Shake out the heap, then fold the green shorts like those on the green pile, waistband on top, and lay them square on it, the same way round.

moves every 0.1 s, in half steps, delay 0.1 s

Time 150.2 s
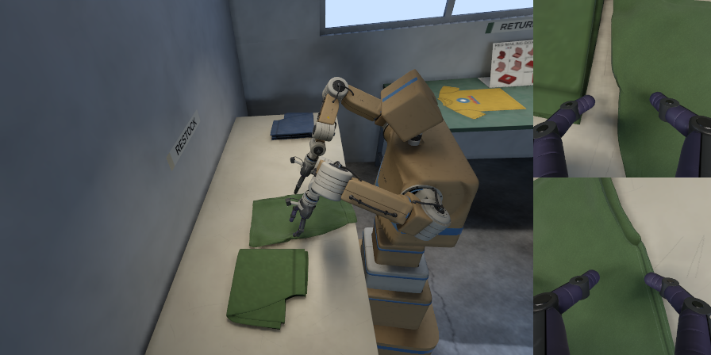C539 R509730510460592497532517593050t500466646i500533646e559633551 L500730451457590499490497599062t500540646i500461646e530636409

R479526507515466504500e486530505 L510524520501508498500
R482522506512470504500e487534510 L508522519501508498500
R485520506510474503500e490528510 L508518516503506500500
R489514504508482503500 L507512511503504500500
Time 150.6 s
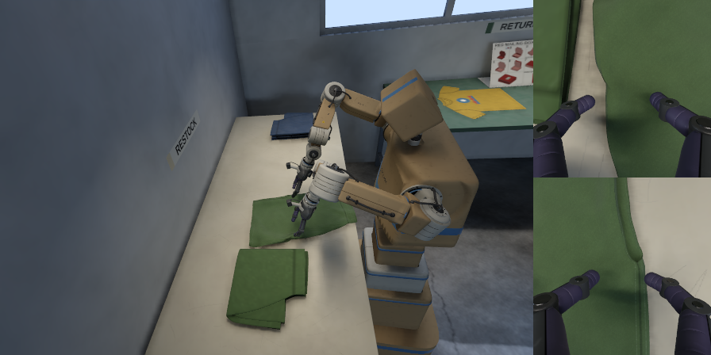C539 R504736512459591496509508599050t500466646i500533646e556639552 L502736456457590502496496600062t500540646i500461646e529640412

R494506501505490504500 L505506504
R500502500502494501500 L504502501
hold
R501498498500500500500
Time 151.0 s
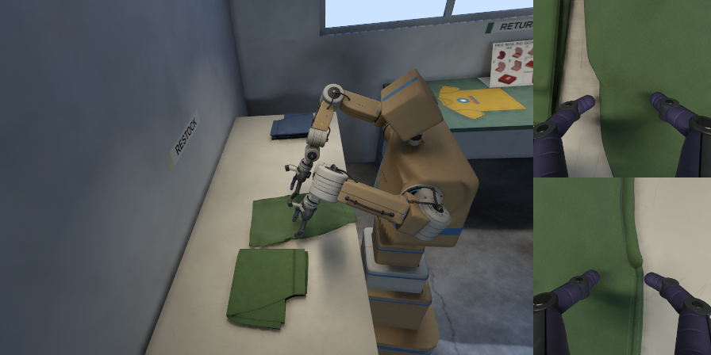C539 R503738512458591495501505600050t500466646i500533646e556641553 L502737457458591503497495600062t500540646i500461646e528642413

R501496498 L501498498
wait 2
R501496498
R500496497 L501498496
hold
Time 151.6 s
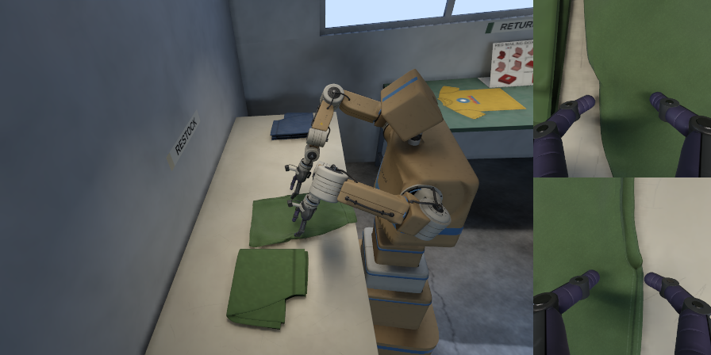C539 R503738512458591495501505600050t500466646i500533646e556641553 L502737457458591503497495600062t500540646i500461646e528642413

hold
hold
R504500501 L503500500
R508504503e498514509 L503506500
R508510506e496524515 L503512500
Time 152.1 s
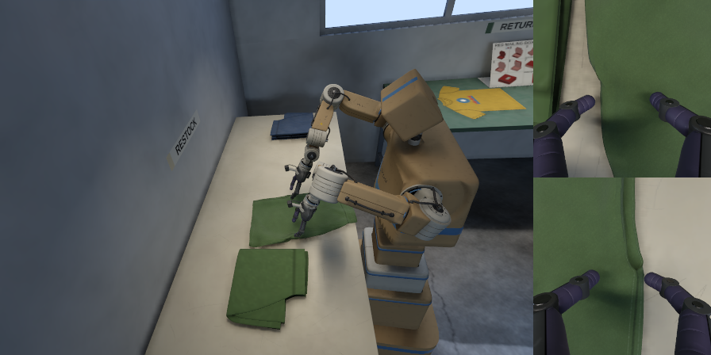C539 R503738512458591495501505600050t500466646i500533646e555641552 L502738457458591503497495600062t500540646i500461646e528642412

R508514509e496526515 L503516500
R505518507 L503518500502502501500
R505520504 L503518500
R504520501 L501518498
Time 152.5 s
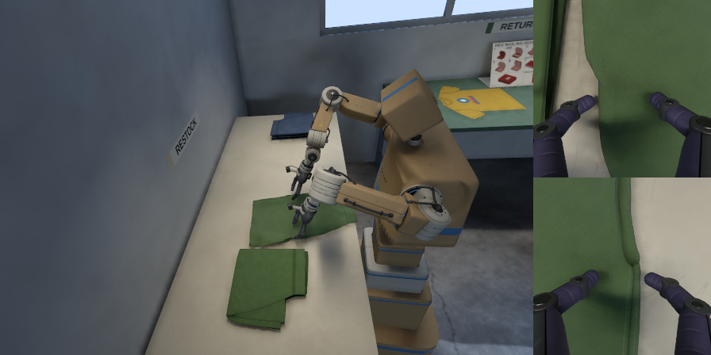C539 R504741514458591495501505600050t500466646i500533646e555645556 L502742457457590504498495600062t500540646i500461646e527645413

R503518500 L502518497
R501514498 L502512497
R501508498 L501508498
R501502498
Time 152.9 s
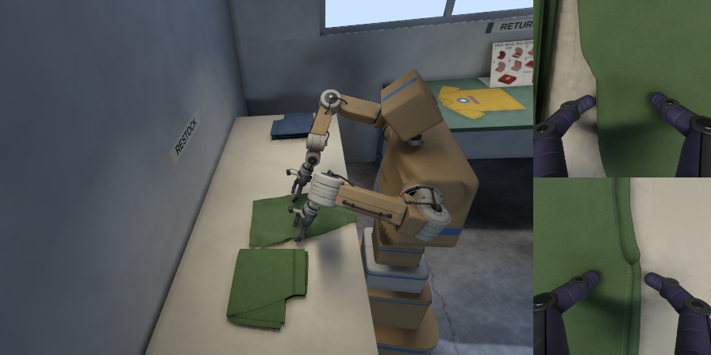C539 R504746514458591495501505600050t500466646i500533646e554649555 L502746457457590504498495600062t500540646i500461646e526648413

hold
L503498500
hold
Ri500499500 Lt500499500i500501501
Rt500506500i500491499 Lt500494499i500508499
Rt500513498i500480496 Lt500487498i500518497
Rt500521494i500470490 Lt500482496i500526494
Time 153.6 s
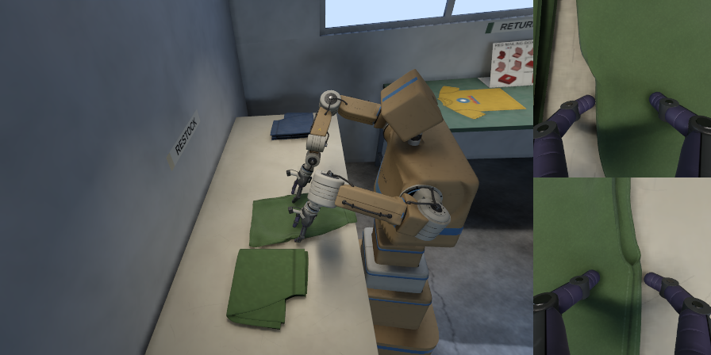C539 R504746514458591495501505600047t500468646i500531646e554649555 L502746457457590504498495600059t500538646i500463646e526648414

Rt500497501i500505502 Lt500487498i500517497
Rt500489503i500516504 Li500508500
Rt500486504i500523506 Lt500499501i500499502
Rt500494501i500509501 Lt500501502i500496503
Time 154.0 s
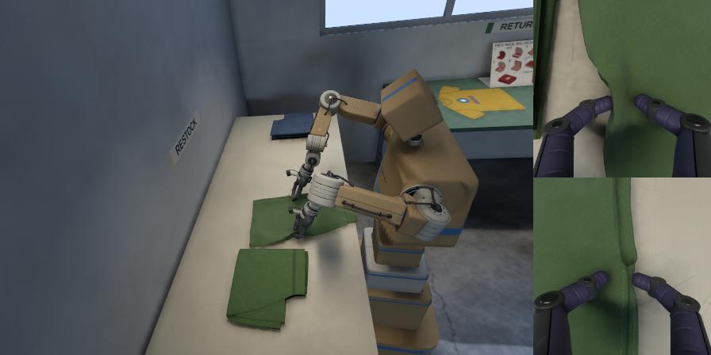C539 R504746514458591495501505600033t500473645i500523645e554649555 L502746457457590504498494600020t500521643i500484643e526649414

Rt500499500i500501500
Rt500501500i500498500 Lt500503501i500495501
Rt500502500i500497500 Lt500507501i500491501
Rt500502500i500497500 Lt500510501i500488501
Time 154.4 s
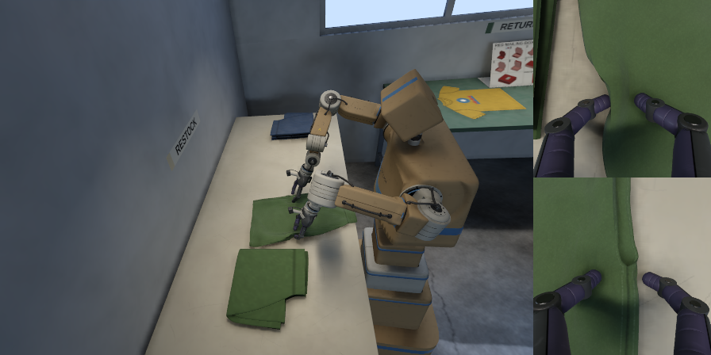C539 R504746514458591496501505600045t500469646i500531647e554649555 L502746457457590504498494600025t500522645i500480645e526648414

Rt500502500 Lt500510501i500490501
Rt500502500i500498500 Lt500508501
hold
Lt500503500i500498500
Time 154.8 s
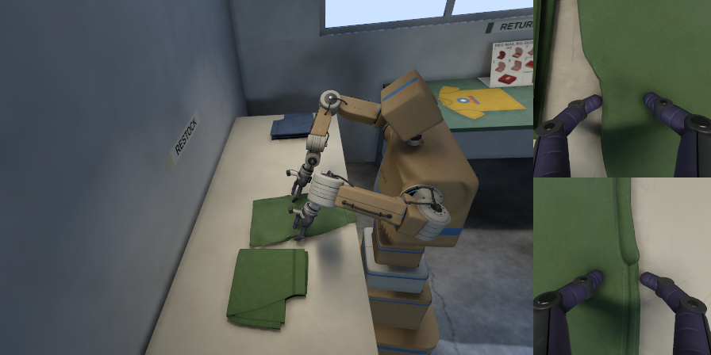C539 R504746514458591495501505600041t500471646i500528647e554649555 L502746457457590504498494600047t500533646i500469646e526648414

Rt500502499i500498500 Lt500501500i500500501
Lt500492498i500511498
Lt500482496i500524493
Rt500501500 Lt500474492i500534486
Rt500500501 Lt500483495i500522492
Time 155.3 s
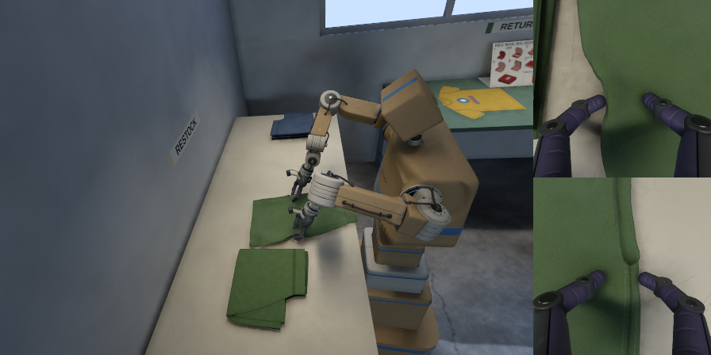C539 R504746514458591495501505600036t500473646i500526647e554649555 L502746457457590504498494600032t500527645i500479645e526648414

Rt500505499i500492498 Lt500494500i500506500
Rt500508498i500487497 Lt500500503i500497505
Ri500489497 Lt500501503i500496505
Ri500494499 Li500496503
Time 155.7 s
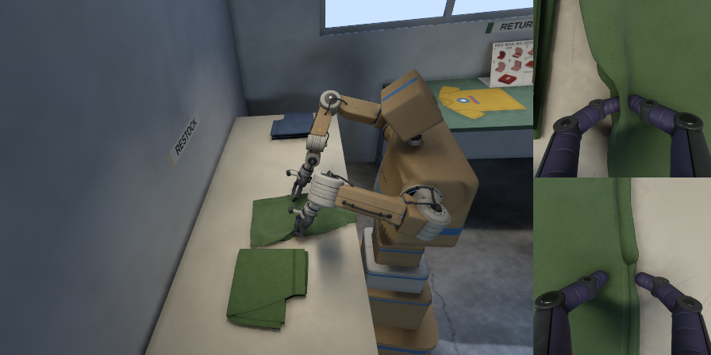C539 R504746514458591495501505600026t500477645i500520645e554649555 L502746457457590504498494600003t500514643i500494641e526649414

Rt500502500 Lt500504501i500494502
Rt500501501i500501501 Lt500508502i500488503
Rt500500501 Lt500511502i500484503
Rt500501500 Lt500510502
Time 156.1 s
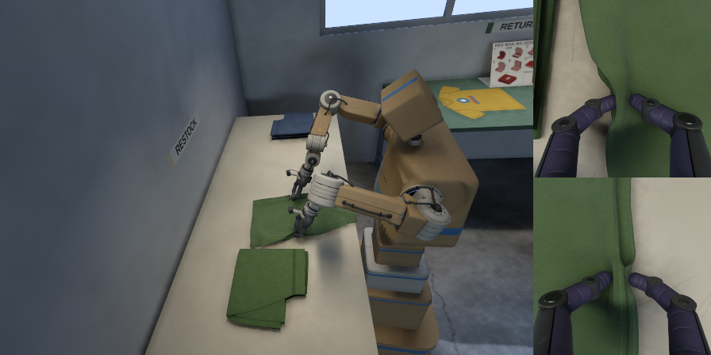C539 R504746514458591495501505600017t500481645i500515644e554649555 L502746457457590504498494600014t500517645i500487645e526648414

Rt500501500i500500501 Lt500508501
Ri500500501
Rt500500501i500501501 Lt500504500
Lt500500499i500501500
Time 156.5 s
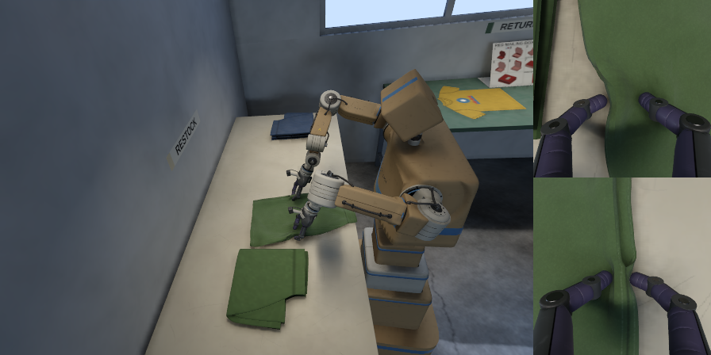C539 R504746514458591495501505600019t500481645i500516645e554649555 L502746457457590504498494600036t500528646i500475647e526648414

Rt500499500i500501500 Lt500494499i500508498
Rt500498500i500503501 Lt500496500i500502500
Ri500504501 Lt500493499i500511497
Rt500500501i500502501 Lt500488497i500518494
Lt500483494i500525490
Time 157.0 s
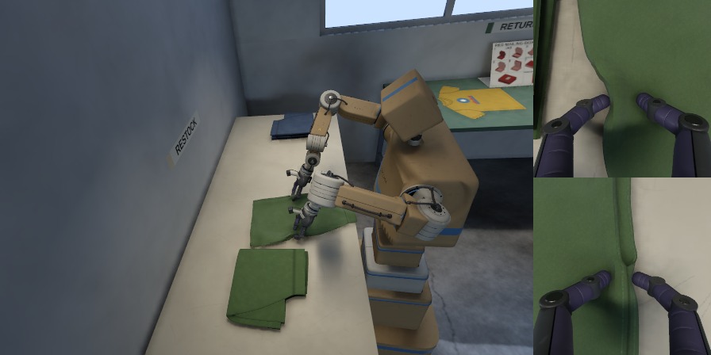C539 R504746514458591495501505600023t500479646i500519646e554649555 L502746457457590504498494600027t500523645i500480646e526648414

Ri500499500 Lt500485494i500521491
Rt500507498i500489497 Lt500493498i500509497
Rt500513495i500479492 Lt500496500i500505500
Rt500519492i500472487 Lt500497500i500503500
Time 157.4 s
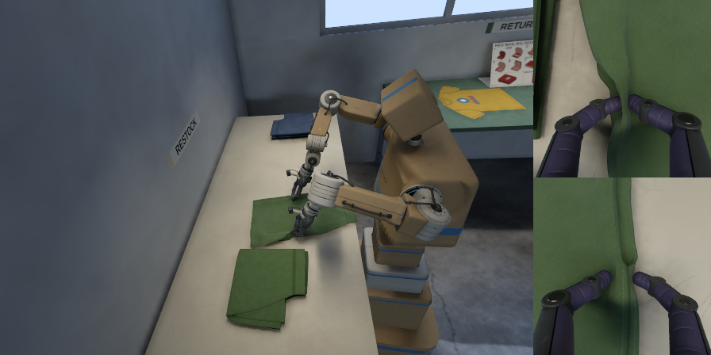C539 R504746514458591495501506600020t500481646i500518646e554649555 L502746457457590504498494600001t500513643i500495641e526648414

R503498500t500517493i500478489 Lt500495499i500505499
Rt500513495i500485494 Lt500493498i500506498
Rt500514494i500483492 Lt500491497i500509496
Rt500524487i500470481 Lt500481491i500522487
Rt500527484i500467477 Lt500473485i500532477
Li500533477
Rt500527484 Lt500473484
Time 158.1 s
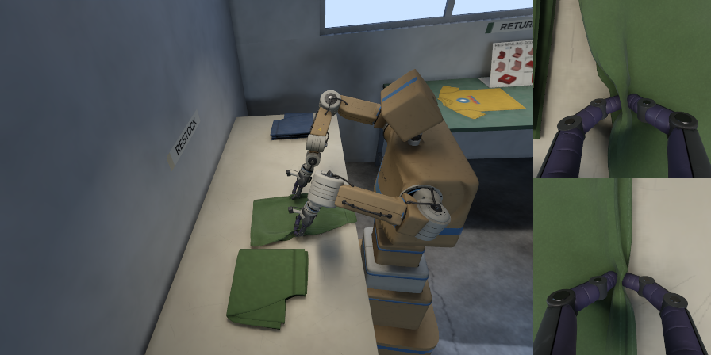C539 R504746514458591495501506600001t500488644i500505643e554649555 L502746457457590504498494600000t500512644i500496643e526648414

Li500533476
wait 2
L501496496t500478487i500528481
L501494496498498499500t500498498i500504497
L501492496t500524502i500472504
L501490498t500533502i500459504
L503490500t500532501i500459503
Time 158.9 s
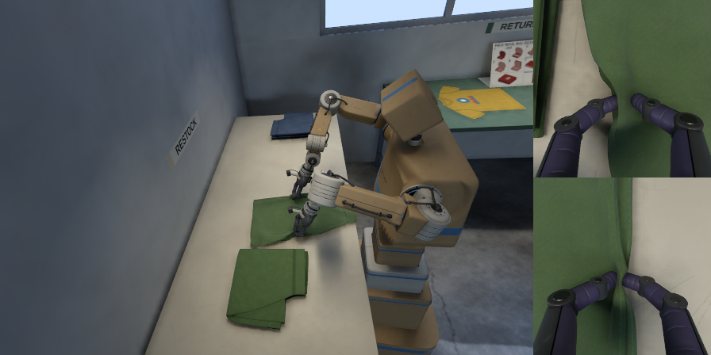C539 R504746514458591495501505600000t500489644i500506643e554649555 L502745457458591503497495600024t500525646i500484645e526648414

L502490501t500515500i500478500
Lt500503499i500493499
Lt500499500
L503498500
hold
L502496501
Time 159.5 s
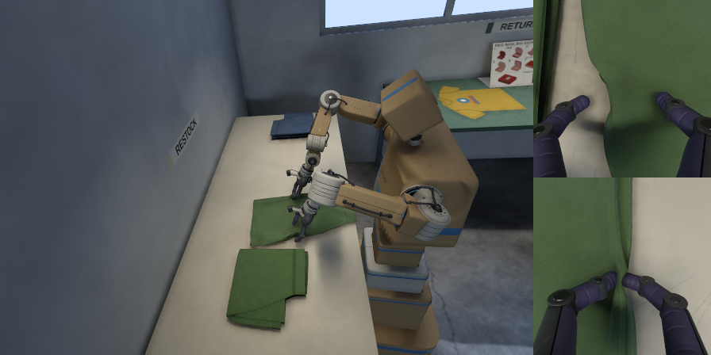C539 R504746514458591495501505600000t500489644i500506643e554649555 L502744457458591503497495600074t500546646i500455646e527647414

L502496501
hold
L503498500
hold
L503498500
hold
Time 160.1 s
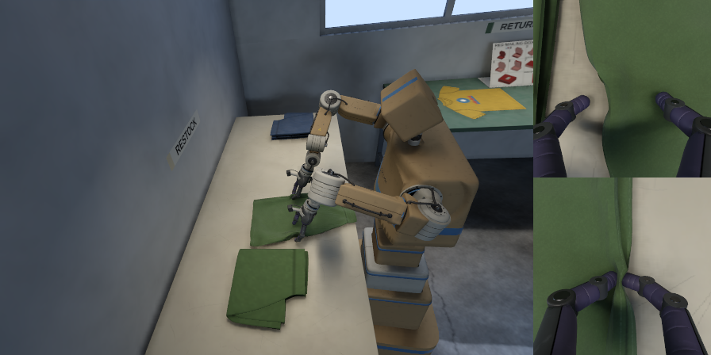C539 R504746514458591495501505600000t500489644i500506643e554649555 L502744458458591503497495600074t500546646i500455646e527647414

L502498501
hold
L504496501
L504496501
hold
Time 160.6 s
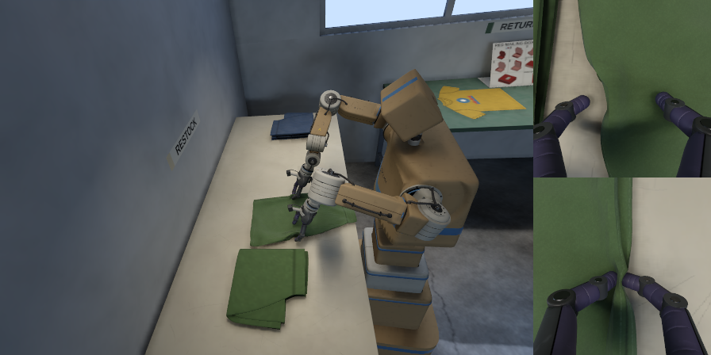C539 R504746514458591495501505600000t500489644i500506643e554649555 L502744458458591503497495600074t500546646i500455646e527647414

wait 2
L501502498
L500506500
L500506500
L501506498
